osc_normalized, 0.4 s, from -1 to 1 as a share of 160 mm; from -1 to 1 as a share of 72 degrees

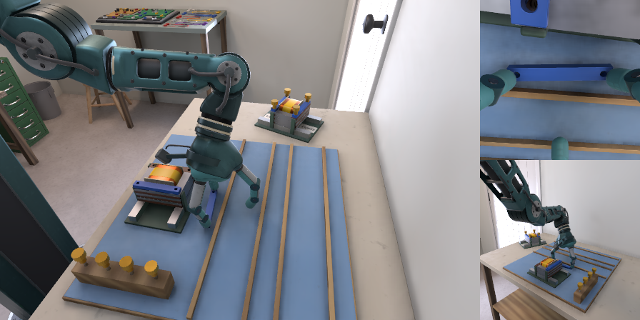R 527 63 36, 9 2 -100, 36 93 5, 91, tips 0 -54 153, 49 28 153, -44 26 152. Base. Camera 665 -288 455, -21 74 -64, 97 25 -3

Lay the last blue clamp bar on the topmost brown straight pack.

[0.000, 0.000, 0.000, 0.000, 0.000, 0.000, 0.33, 0.000, 0.099, -0.013, -0.126, -0.071, -0.026, 0.125, -0.073, -0.024, 0.000, 0.000, 0.000]
